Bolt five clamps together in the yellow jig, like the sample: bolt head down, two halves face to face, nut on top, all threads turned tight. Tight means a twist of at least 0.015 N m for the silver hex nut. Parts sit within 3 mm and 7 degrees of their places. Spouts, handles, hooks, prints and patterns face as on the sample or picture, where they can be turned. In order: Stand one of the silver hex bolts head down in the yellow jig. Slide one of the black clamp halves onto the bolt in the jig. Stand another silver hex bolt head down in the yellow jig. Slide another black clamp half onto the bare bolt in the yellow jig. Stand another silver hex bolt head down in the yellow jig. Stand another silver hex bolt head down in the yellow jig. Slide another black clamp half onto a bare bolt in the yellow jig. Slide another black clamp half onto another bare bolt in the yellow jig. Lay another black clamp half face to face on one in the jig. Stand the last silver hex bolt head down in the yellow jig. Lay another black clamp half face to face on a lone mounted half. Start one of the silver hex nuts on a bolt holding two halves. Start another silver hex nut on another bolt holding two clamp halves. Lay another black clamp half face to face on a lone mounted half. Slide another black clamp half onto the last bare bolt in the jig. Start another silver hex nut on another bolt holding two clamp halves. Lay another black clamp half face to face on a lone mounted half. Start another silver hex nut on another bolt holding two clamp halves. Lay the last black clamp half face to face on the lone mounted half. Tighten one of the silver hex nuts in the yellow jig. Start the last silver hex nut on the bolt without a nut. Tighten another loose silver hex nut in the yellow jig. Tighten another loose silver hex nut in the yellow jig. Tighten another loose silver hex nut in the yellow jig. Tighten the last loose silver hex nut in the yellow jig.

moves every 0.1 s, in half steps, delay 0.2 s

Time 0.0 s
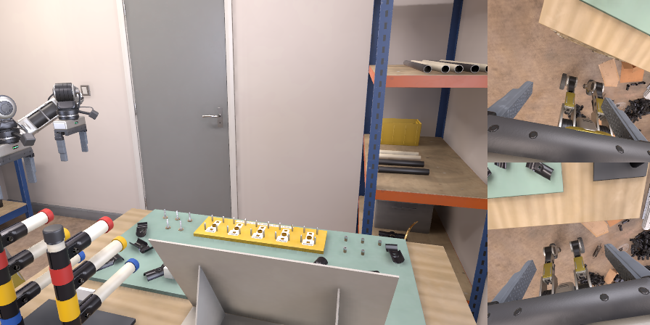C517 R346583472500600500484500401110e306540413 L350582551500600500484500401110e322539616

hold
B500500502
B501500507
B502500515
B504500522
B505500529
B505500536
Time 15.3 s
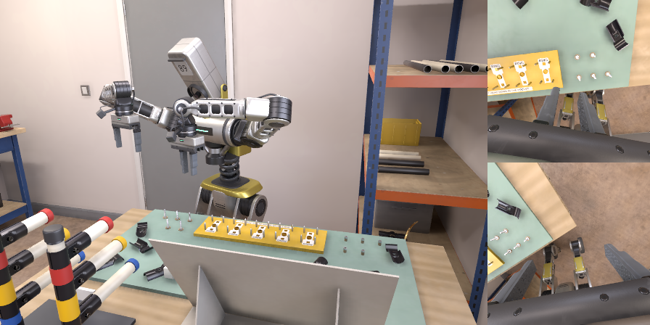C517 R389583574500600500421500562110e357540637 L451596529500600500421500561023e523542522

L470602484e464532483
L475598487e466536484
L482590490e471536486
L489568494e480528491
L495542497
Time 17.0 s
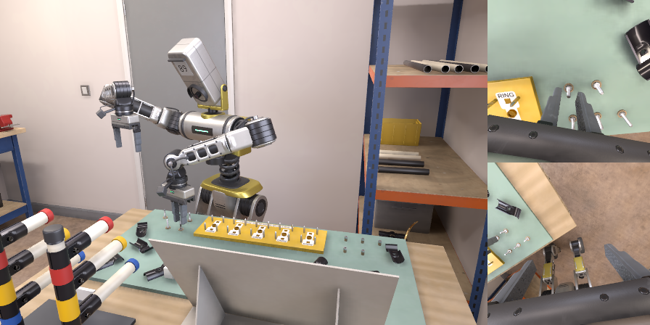C517 R389583574500600500421500562110e357540637 L442636525500600500421500561023e510557515

L500508500
hold
hold
L500500500500500500476
hold
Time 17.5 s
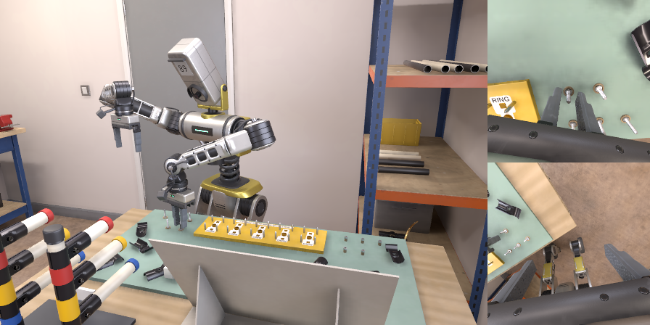C517 R389583574500600500421500562110e357540637 L442639525500600500421500561023e509559515

hold
hold
hold
hold
L502484501
L505468498
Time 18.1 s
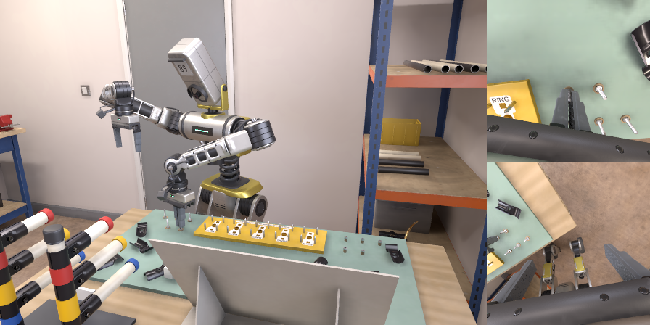C517 R389583574500600500421500562110e357540637 L442639525500600500421500561004e509559515

L525448496500502500500
L550438488500506500500e564472512
L578446483500510500500
L597464480501512498500
L608482477501516498500
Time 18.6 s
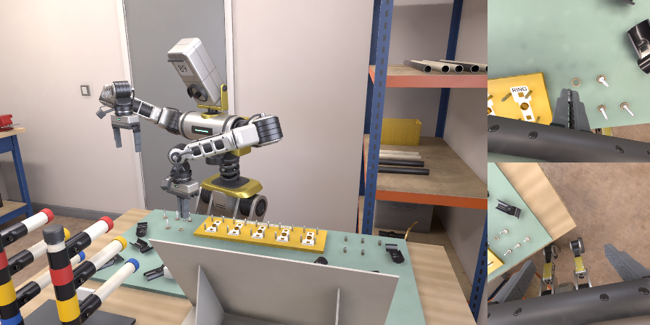C517 R389583574500600500421500562110e357540637 L447628524500600500422500563004e517554517

L609492475500520500500
L609498475498524499500
L611500476499526497500
L611502476499528497500
L609502475501528498500
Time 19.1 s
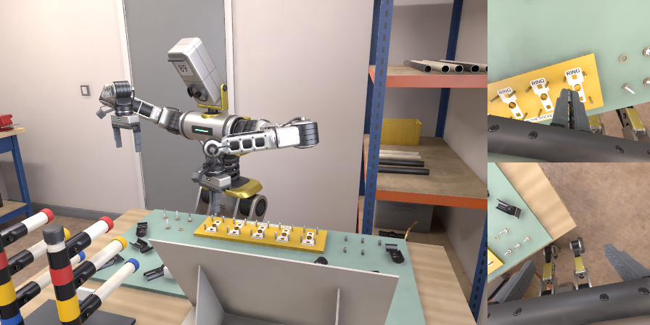C517 R389583574500600500421500562110e357540637 L476623518499600500434499575004e548562526

L610500473501526498500
L612502474499522497500e557568574
L612504474499518497500
L607510474499514497500
L597526477499510497500e528526558
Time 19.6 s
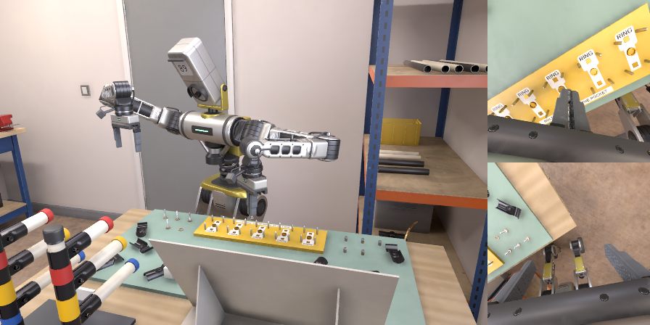C517 R389583574500600500421500562110e357540637 L505623511499600500454500589004e569579545

L578542483499508497500
L545544488
L517536493
L504520497500500500500
hold
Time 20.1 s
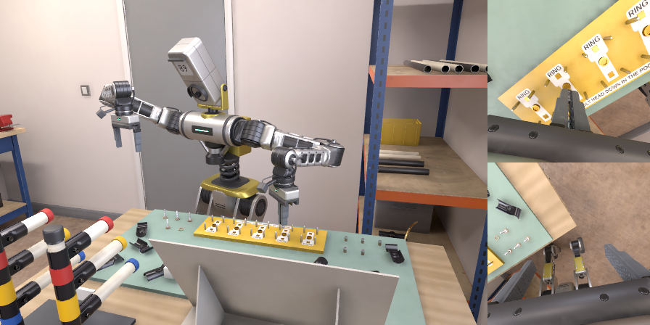C517 R389583574500600500421500562110e357540637 L527631506500600500462500593004e575587559

hold
hold
L500504500
L498508499
L498510499
L500508500
